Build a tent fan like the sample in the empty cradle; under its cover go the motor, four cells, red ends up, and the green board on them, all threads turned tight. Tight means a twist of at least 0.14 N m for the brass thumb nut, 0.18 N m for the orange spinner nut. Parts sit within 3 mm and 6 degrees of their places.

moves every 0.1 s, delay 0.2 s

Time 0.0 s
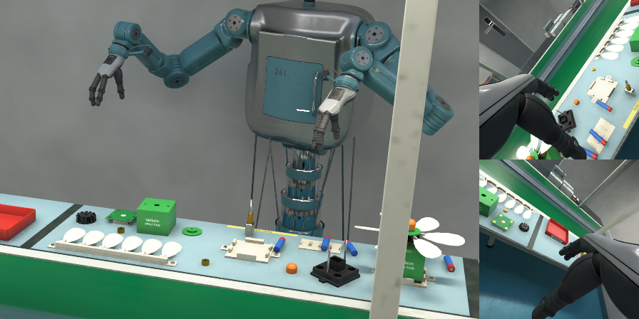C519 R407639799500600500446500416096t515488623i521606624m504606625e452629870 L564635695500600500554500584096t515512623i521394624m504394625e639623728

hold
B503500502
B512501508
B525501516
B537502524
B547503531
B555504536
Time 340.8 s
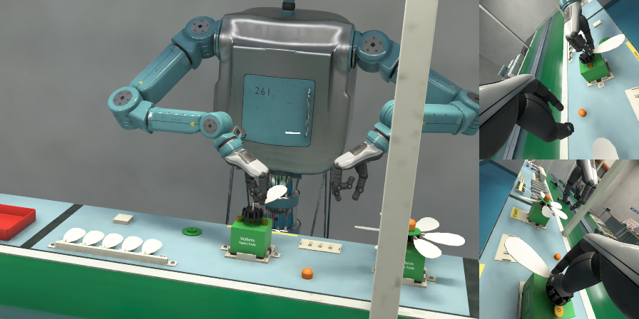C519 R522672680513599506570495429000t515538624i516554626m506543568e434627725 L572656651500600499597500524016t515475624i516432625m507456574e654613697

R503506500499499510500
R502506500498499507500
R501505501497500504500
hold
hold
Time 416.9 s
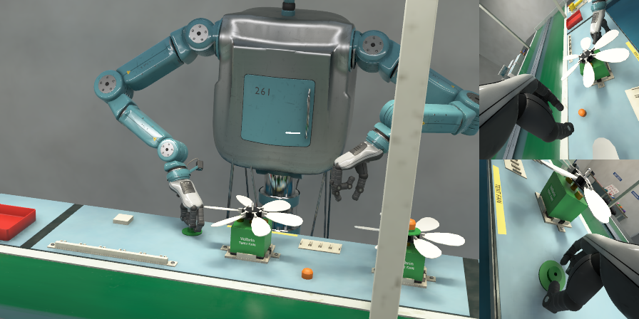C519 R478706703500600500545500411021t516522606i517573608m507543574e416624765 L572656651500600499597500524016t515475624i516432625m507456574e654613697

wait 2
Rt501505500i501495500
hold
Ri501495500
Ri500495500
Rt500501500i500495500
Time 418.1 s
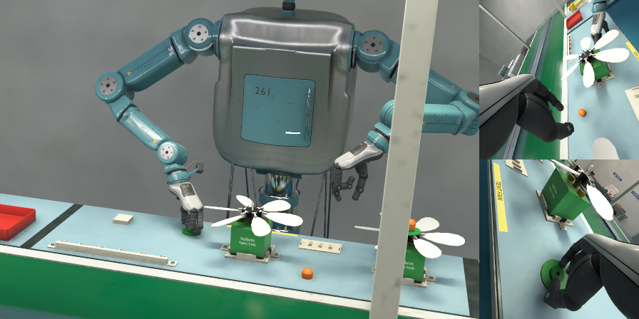C519 R478707703500600500545500411013t517526606i518564608m507543574e416624765 L572656651500600499597500524016t515475624i516432625m507456574e654613697

R501474499500498500500m500500497
R502462498500495500500t500503499m500500497
R506453495500491500500i501496498m500500497e487475489
R511450493500489500500m500500497e489476484
R516451489500488500500m500500497
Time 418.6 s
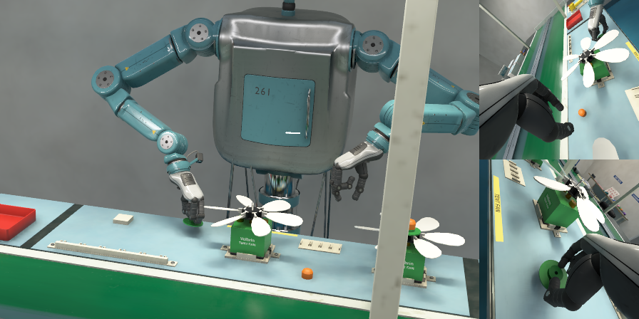C519 R478694702500600500550500413011t518528607i518564608m507543569e412616763 L572656651500600499597500524016t515475624i516432625m507456574e654613697

R521453486501486500500
R528458482501485500500i500495498m500501498
R533465478500485500500
R538473474500486499500
R541481472500486499500
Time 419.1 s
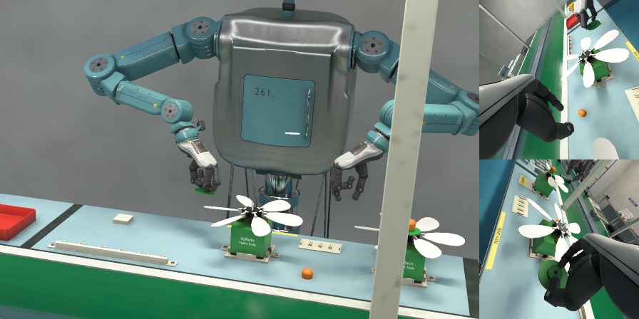C519 R489670695500600500569500428011t518528607i518564608m507544565e412611748 L572656651500600499597500524016t515475624i516432625m507456574e654613697

R543489471501487500500i501496498
R544497470500488500500t500501499m500500501
R539504473500491499500e533505462
R531510479500494499500m500500502
R520514487
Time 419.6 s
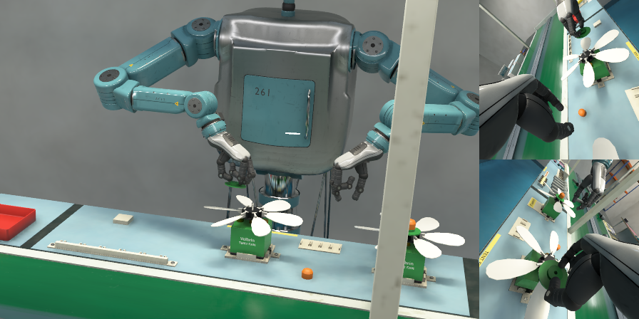C519 R510663679500600501584500446011t518528607i518564608m507544565e427615722 L572656651500600499597500524016t515475624i516432625m507456574e654613697

R510517494499499500500t500502498
R503514498
Rm500500499
R500502500
hold
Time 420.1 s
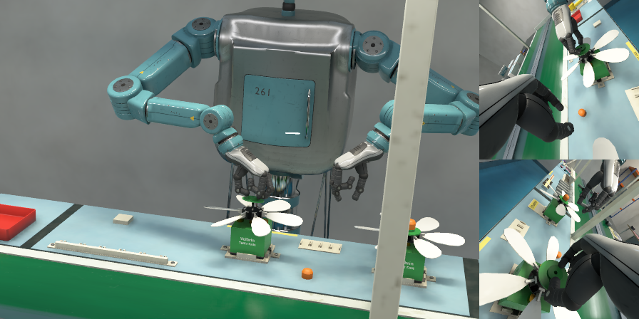C519 R517670673500600501586500450011t518528607i518564608m507544567e432618719 L572656651500600499597500524016t515475624i516432625m507456574e654613697

hold
R499500500505500497500t499501499m500500501
R498499499511500494500
R498498498513500493500i500497499
R499498498511500494500m500500501
R500498499507500496500
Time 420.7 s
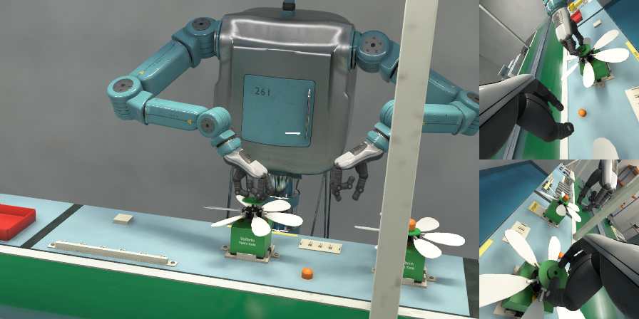C519 R517670674506599510586500450011t517528607i518564608m507544567e432618718 L572656651500600499597500524016t515475624i516432625m507456574e654613697

hold
R500500500
hold
hold
R500507500
R501513500499500499500
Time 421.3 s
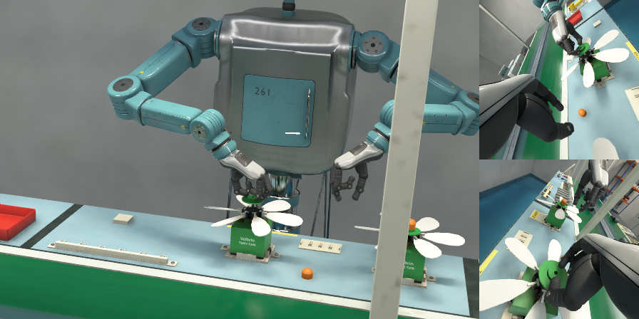C519 R517669673511598518586499450011t517528607i517564608m507544568e432618718 L572656651500600499597500524016t515475624i516432625m507456574e654613697

R501516500
R500514500
R500509500
hold
hold
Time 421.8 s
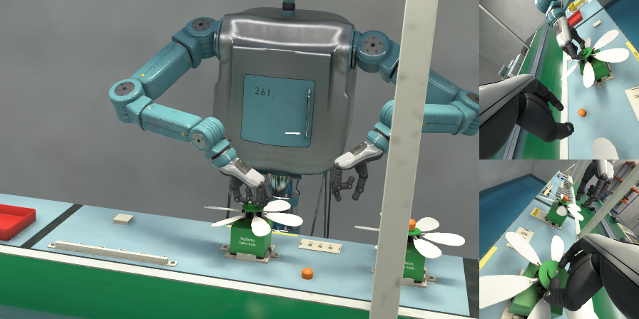C519 R517676674512598518586498450011t517528607i517564608m507544568e433621719 L572656651500600499597500524016t515475624i516432625m507456574e654613697

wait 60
Lt500501501i500498501m499500501
Lt500509502i500488502m499499510
Lt500522502i502479502m498489533
Lt500530499i505472499m498459547
Lt500528497i506475497m499446539
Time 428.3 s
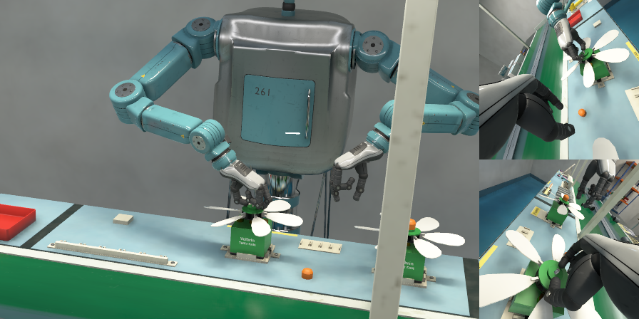C519 R517676673512598517586498450011t517528607i517564608m507544568e434621719 L572656651500600499597500524031t515484626i516420628m506456588e654613697

Li506483497m502455517
Li504492498m502472502
Lm502487499
hold
Lt500501500
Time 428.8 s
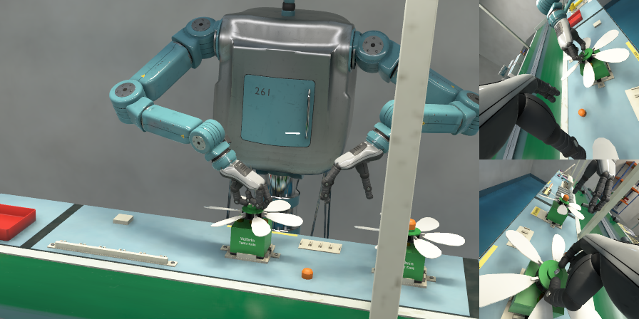C519 R517676673512598517586498450011t517528607i517564608m507544568e434621719 L572656651500600499597500524096t515511623i523395624m506396625e654613697

hold
Rt500501500 L499502499t500497501i500503501m500503500
Rt500501500i500499500 L494509497500498500500t500491501i500509501m500509500
Rt500499500i500501500 L487517494500495500500t500487501i500511501m500512500
Rt500498500i500502500 L480529491500488500500t500488500i500512500m500512500
R499499500t500497500i500503500 L474537488500482500500t500489500i500511500m500512500
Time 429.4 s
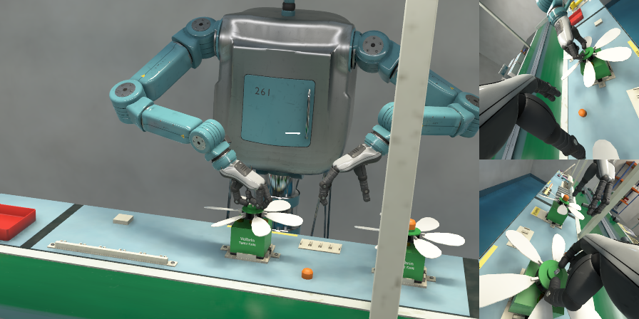C519 R517676673512598517586498450011t517528607i517564608m507544568e434621719 L570660650500600499596500527086t515504625i524403626m507402625e651616696

R499491500t499493501i499508499m500500503 L471543487500478500500t500488500i500511500m500512500
R497484499t499495500m500499504 L471545486500476500500t500486500i500511500m500512500
R491481499m500499505 L474546488500478500500t500488500i500511500m500512500
R483482500500501501500 L478543490500482500500t500499500i500500499m500501500
R471483502498503501500m500500502 L486534494499489500500t500496499i500502499m500503499
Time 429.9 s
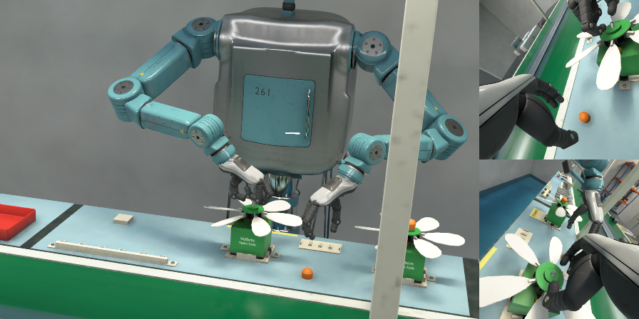C519 R516671673512598517586498450021t516521607i517572607m507543572e431618720 L555681644500600501580499560049t515485624i524421626m506421625e636633696

R460485504497504502500 L494524498t500499500i500503500m500503500
R453487505496505503500e468481527 L499513499t500496500m500505500
R451487504495506504500m500500501 Lt500497500i500504500m500504500
R450489504495506504500 Lt500496500i500501500m500502500
R450490505495506504500 Lt500491499i500504500m500504499
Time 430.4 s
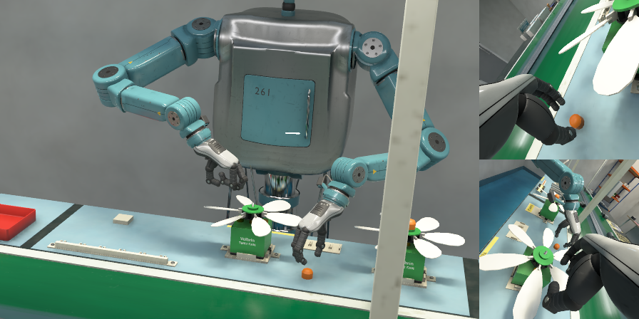C519 R495663676509599510582499443022t516521607i517573607m507543574e418610732 L552692643500600500574500567041t515481624i524425625m506426625e630639699

R450490506495506504500 Lt500499500i500501500m500501500
R450490505495506504500 Lt500495499i500504499m500503499
R453492504497505504500 Lt500504500i501500500m500498500
R458493503498504503500 Lm500498501
R467495503498503502500 Lt500504501i500498501m500498501
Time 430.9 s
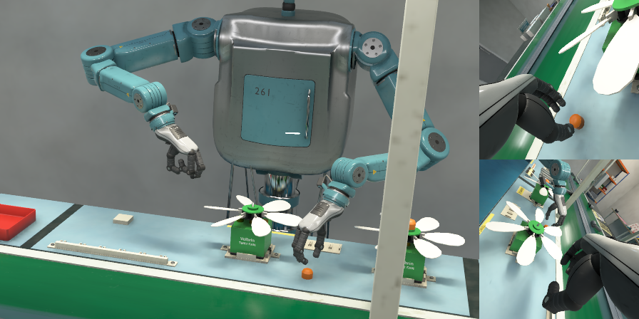C519 R469658679502600501576499435022t516521607i517573607m507543574e408601751 L552692643500600500574500567032t515476624i524428625m506429624e630639699

R477497502
R489499501
hold
hold
L499506500
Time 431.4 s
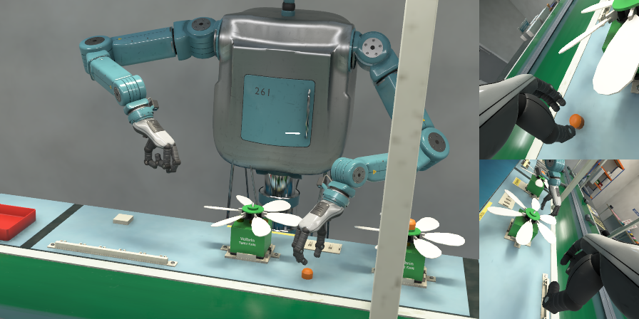C519 R459656680500600499574499433022t516521607i517573607m507543574e406597758 L552692643500600500574500567038t515480624i524426626m506427625e630639699

L499513501
L500518501
L500520500
L500518500
L500514500
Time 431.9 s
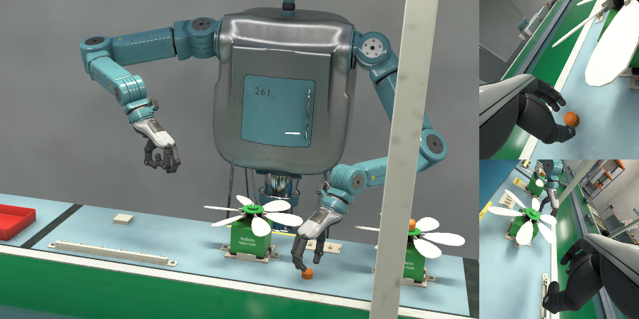C519 R459656680500600500574500433022t516521607i517573607m507543574e406597757 L551699643500600500574500567038t515480625i524426626m506427625e628641700

L500508500
L500503500
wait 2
Lt500494500i500506500m500505500
hold
Lt500494500i500506500m500505500
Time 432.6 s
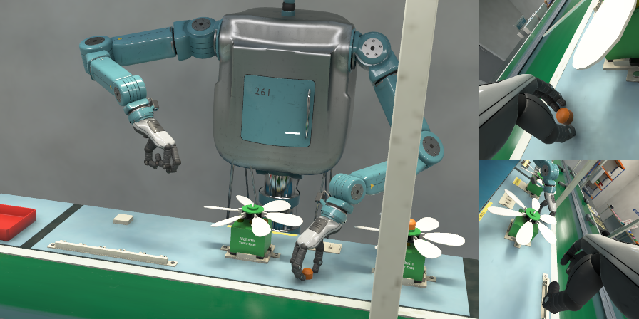C519 R459656680500600500574500433022t516521607i517573607m507543574e406597757 L551703643500600500574500567038t515480625i524426626m506427625e627642700

Lt500495500i500506500m500505500
Lt500496500i500506500m500505500
Lt500496500i500507500m500505500
Lt500500499i500501500m500506500
Lt500496499i500503499m500501499
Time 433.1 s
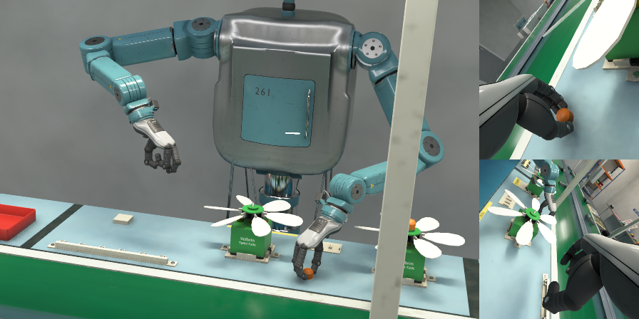C519 R459656680500600500574500433022t516521607i517573607m507543574e406597757 L551703643500600500574500567022t515473625i524435626m506435626e627642700

Lt501490497i499505498m500502498
Lt501486497i499507498m500503498
L500495500t501489498
L500485500
L497471502
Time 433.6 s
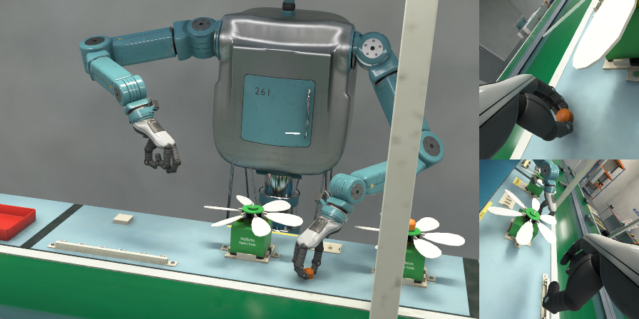C519 R459656680500600500574500433022t516521607i517573607m507543574e406597757 L551703643500600500574500567020t515472624i524437626m507436625e628642700

L494458505
L488451510501499500500t502489497
L482450515t502488497m499505498
L476454520500499500500t502487497i498508498
L471459524500498500500t502487496m500506498
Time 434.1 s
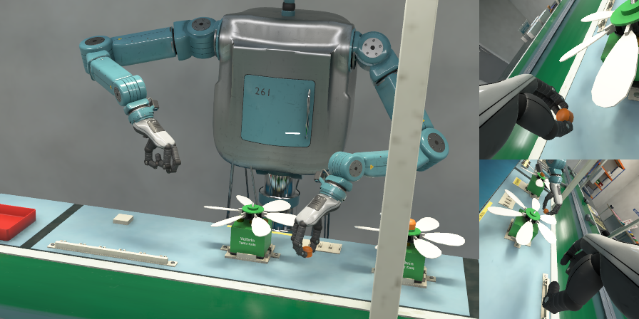C519 R459656680500600500574500433022t516521607i517573607m507543574e406597757 L548684646500600500574500568020t515471624i524437626m507436625e629639697

L466465529501498500500i498509497
L462470531501498500500m500505498
L460477533
L460484534500499500500
L464492531
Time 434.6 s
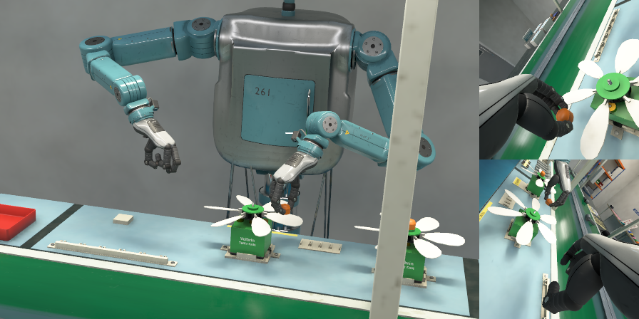C519 R459656680500600500574500433022t516521607i517573607m507543574e406597757 L532664661500600501571500570019t515471624i524437626m506437625e613643693

L472500524
L481508515
L491514507
L497513503
hold
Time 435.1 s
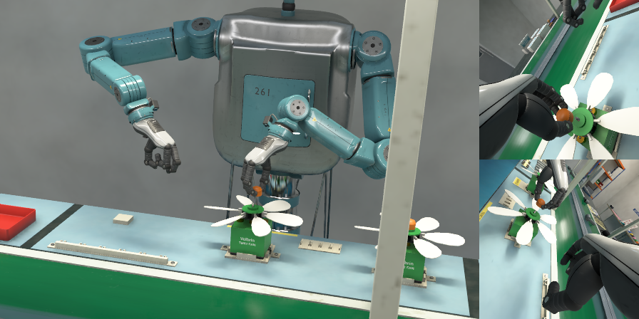C519 R459656680500600500574500433022t516521607i517573607m507543574e406597757 L518664674500600501571500571019t515471624i524437626m506437625e601647696

L500502500
hold
hold
L500503500501500501500
L500506499501500502500
L500508499
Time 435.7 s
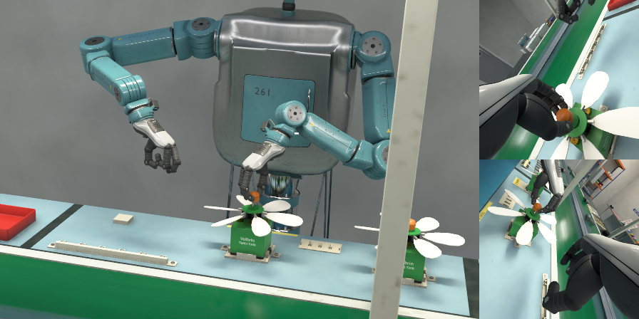C519 R459656680500600500574500433022t516521607i517573607m507543574e406597757 L517666674500600501571500570019t515471624i524437626m506437625e602647697

L500508500500500501500
L500506500
hold
hold
Lt501485496
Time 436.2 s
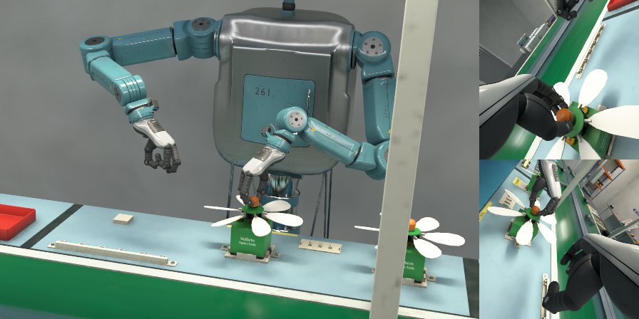C519 R459656680500600500574500433022t516521607i517573607m507543574e406597757 L517670674498600502571501570019t515472624i524437626m506437625e604648698

L500500500500504500500t502484495i499509497m500505498
L500501500500522500500
L500501500500542500500
L500501500500552500500
L500501500501555500500
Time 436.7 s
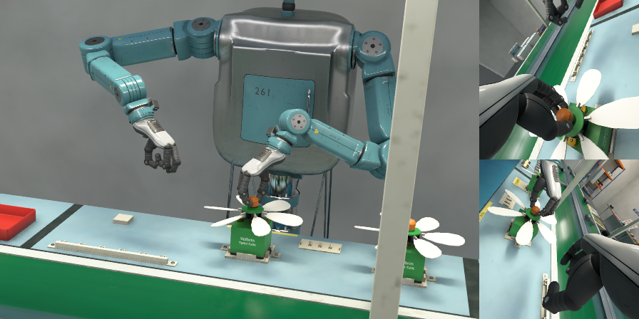C519 R459656680500600499574499433022t516521607i517573607m507543574e406597757 L517670674499600502589500546019t516471624i525437626m506437625e608644693

L500501501501555500500
L500501501501555500500
L500500501501555500500
L500501501500555500500
L500501501500554500500t500485496i498510497m500506498
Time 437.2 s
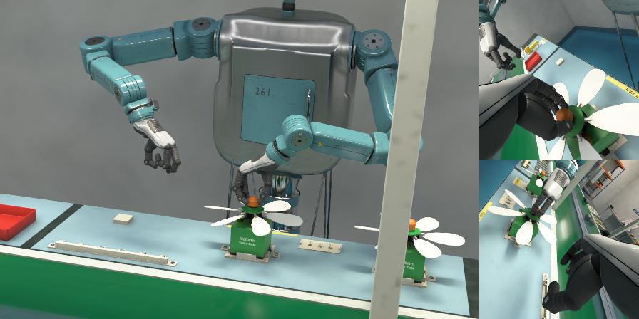C519 R459656680500600500574500433022t516521607i517573607m507543574e406597757 L518670674501600503588500452019t516471624i525437625m506437625e604630678

L501500501500554500500
L501501501500555500500
L500501500500551500500e454476491
L500500500500533499500
hold
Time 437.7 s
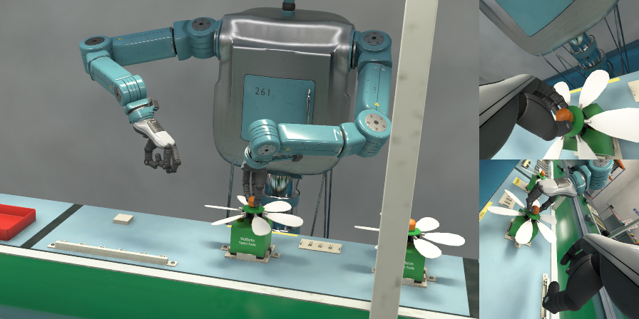C519 R459656680500600500574500433022t516521607i517573607m507543574e406597757 L518670675502600501511501401019t515471624i525437625m506437625e581620672

L501500500500502500500
hold
hold
Lt501485496i498509497m500505498
L500501499499500502500t500493498i499504499m500503499
L500501498499496503500t500501500i500499500m500500501
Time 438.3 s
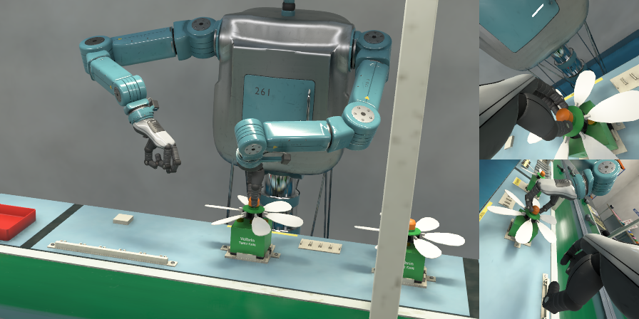C519 R459656680500600500574500433022t516521607i517573607m507543574e406597757 L518670675503600501499501400019t515471624i525437625m506437625e578618672

L500501498499478502500m500499500
L501501499500458501500t500501500i500498500m500498500e541512502
L501500500500448500500t500502500i500498500m500498499
L501500500500446500500i500498500m500498500
L500500501500445501500m500499500
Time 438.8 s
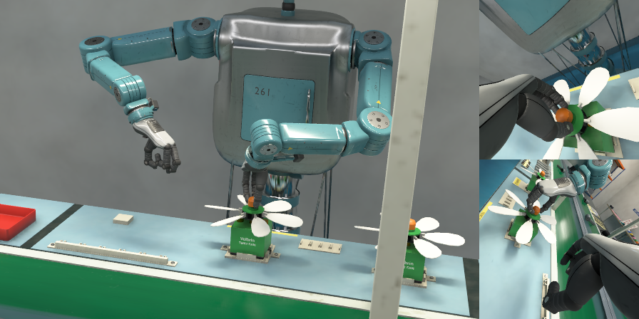C519 R459656680500600500574499433022t516521607i517573607m507543574e406597757 L518670674501600499547499412024t515473624i525435626m506434625e593623672

L500500500500445501500m500499500
L501500501500446501500i500499500
L500499501500446501500i499498500
L499499501500446501500
L499500500500446501500
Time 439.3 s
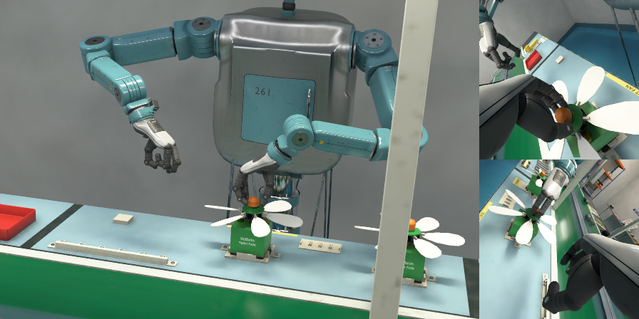C519 R459656680500600500574499433022t516521607i517573607m507543574e406597757 L518670674501600499599499490027t515475624i525433626m506432625e612630679

L500500500500445500500
L500500500500445500500
L499500500500445500500
L499501500500445500500
L499501500500445499500
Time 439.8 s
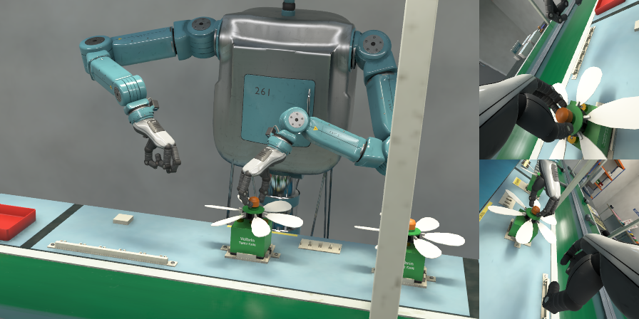C519 R459656680500600500574500433022t516521607i517573607m507543574e406597757 L518670674499600500564500577028t515475624i524431626m506432625e604644693

L500501501500449499500
L500500501500467499500
L500500501500487498500
hold
hold
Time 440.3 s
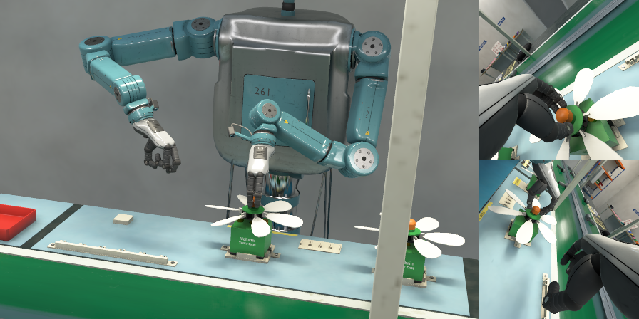C519 R459656680500600500574500433022t516521607i517573607m507543574e406597757 L518670675499600500501500600028t515475624i524431626m506432625e586650703

hold
L499501500t501500500i500501500
L499501500500504500500t501495499i500504499m500502499
L500501500500522500500t500498500i500503500m500502500e522497489
L501500500500542500500t500498500i500502500m500501500
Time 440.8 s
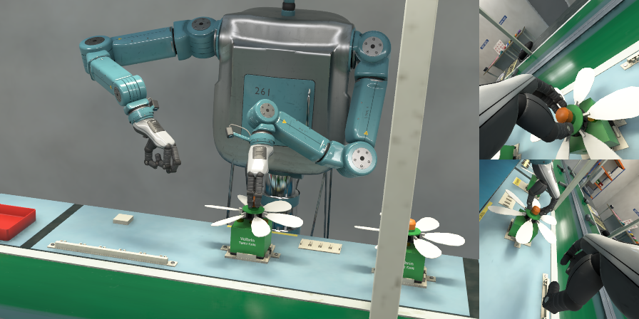C519 R459656680500600500574500433022t516521607i517573607m507543574e406597757 L518670675500600500503500600026t515474624i524433625m506432625e586650703

L501500500500553500500t500493499i499503499m500503499
L501500500500555500500t501487497i499506498m500505498e548480474
L501500500501555500500t501487496i499506498m500506498
L501500499501555500500t501487496i499508498m500507498
L500500499501554501500
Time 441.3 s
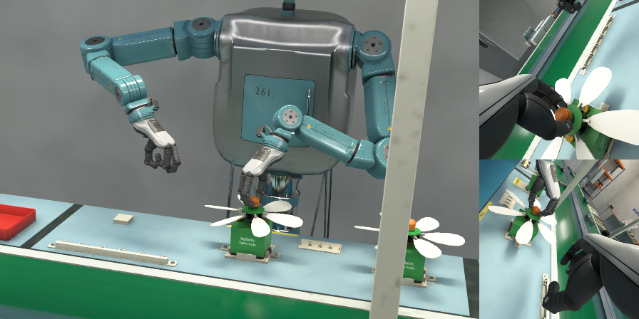C519 R459656680500600500574499433022t516521607i517573607m507543574e406597757 L518670675501600499578499562020t516470624i524435625m506434624e607642690

L500500499501554501500
L500500499501555501500t500487496m500506498
L500500499501555500500
L500500499501554500500
L500500499501555500500
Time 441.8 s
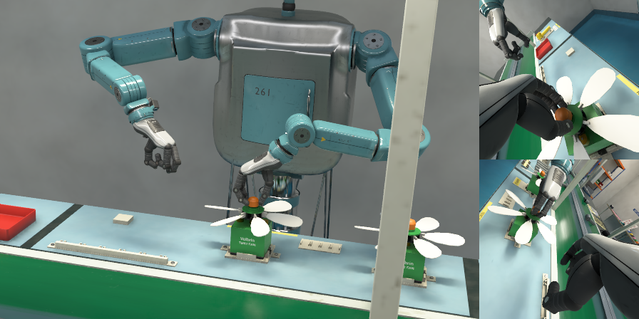C519 R459656680500600500574500433022t516521607i517573607m507543574e406597757 L518670674501600499592499461020t516470624i524435625m506435624e610627676

L500500500501555500500
L499500500500555500500t499488496i499507498
L499500500500554501500
L499499500500551501500
L499499500500533500500
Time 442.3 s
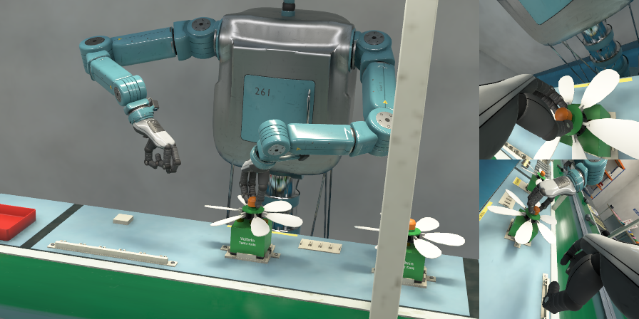C519 R459656680500600500574500433022t516521607i517573607m507543574e406597757 L518670674500600500528500404020t516470623i524435625m506435624e588620670

hold
hold
hold
hold
Lt500493498i500503499m500503499
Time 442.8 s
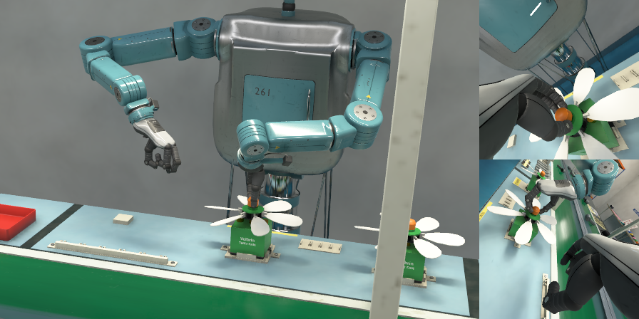C519 R459656680500600500574500433022t516521607i517573607m507543574e406597757 L518670674500600500499500400020t516470623i524436625m506435624e580617671

L500500500500496500500t500501500i500501500m500501500
L501500500499478500500i500499500m500499500
L501500500499458500500t500501500i500498500m500499500
L501500500500448500500m500499500
L501500500501446500500i500499500
L500500500500446500500e546511512
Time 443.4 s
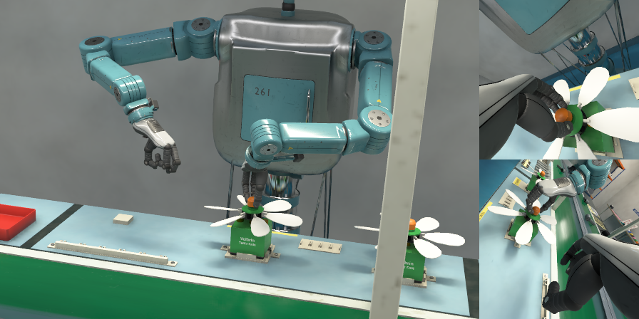C519 R459656680500600500574499433022t516521607i517573607m507543574e406597757 L518670674500600499547499412024t515472624i524434625m506433625e593622671

L500500500500446501500
L501500501500446501500
L501500501501446501500
L500500501501446501500
L499500500500445500500
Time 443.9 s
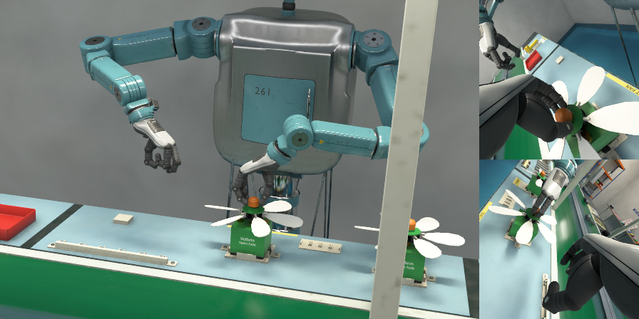C519 R459656680500600500574499433022t516521607i517573607m507543574e406597757 L518670674500600500599499489024t515473624i524433625m506433625e612628678

L499500500500445500500
L499500500500445500500
L500500499500445500500
L500500500499445499500
L500501500500445499500
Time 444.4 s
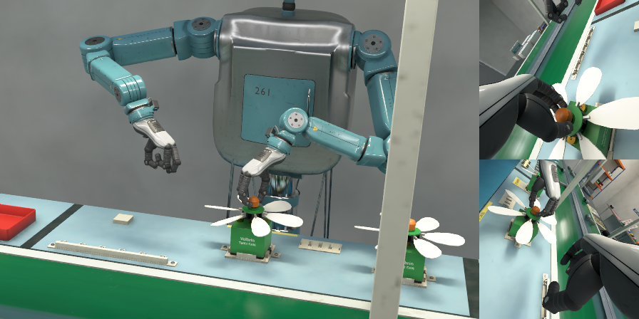C519 R459656680500600500574500433022t516521607i517573607m507543574e406597757 L518670674499600501564500577024t515473624i524433625m506433625e604643691

L499501501500449499500
L500501501500467498500
L500500501500487498500
hold
hold
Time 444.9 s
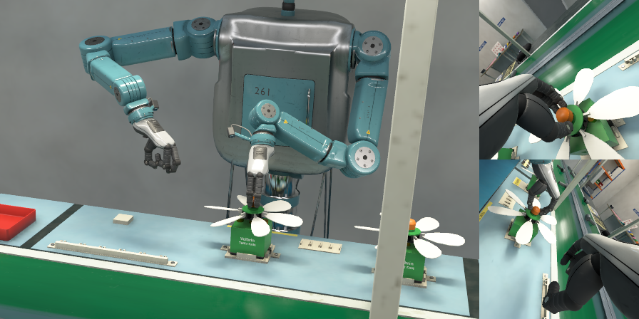C519 R459656680500600500574500433022t516521607i517573607m507543574e406597757 L518670675500600500501500600024t515473624i524433625m506433625e586649701

hold
Lt500501500i500499500m500499500
L499500500500504500500t500496500i500502500m500502500
L499500500500522500500t501490498i499505499m500505499e521496488
L500501499500542500500t501486497i499507499m500507498
L502501499500552500500
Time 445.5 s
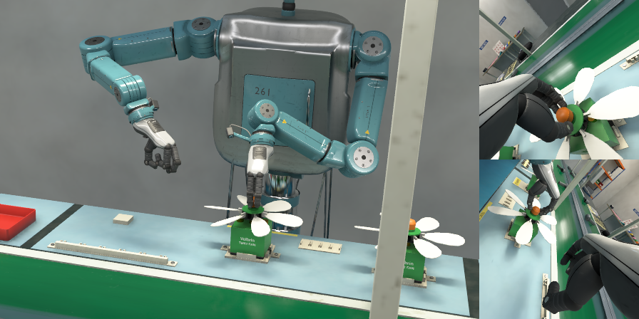C519 R459656680500600500574499433022t516521607i517573607m507543574e406597757 L517670675500600500507500600023t515472624i524434625m506434625e589648699

L501500500500554500500t500487496i499508498m500506498
L501501501500555500500e542473474
L501501500501555500500
L501501500501555500500t500488497
L501501500501555500500
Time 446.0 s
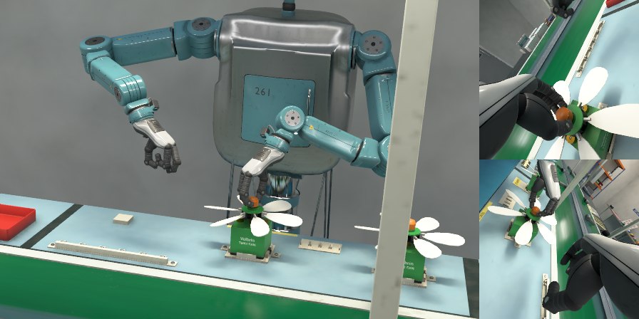C519 R459656680500600499574499433022t516521607i517573607m507543574e406597757 L518670674501600499584500554019t516470623i524435625m506436625e610637685

L500501499501554500500
L500501499501554500500t500489497i499506498m500505498
L500501499501555500500t500490498m500504499
L500501499501555500500t500491498i500505499
L500500499500554500500m500503499
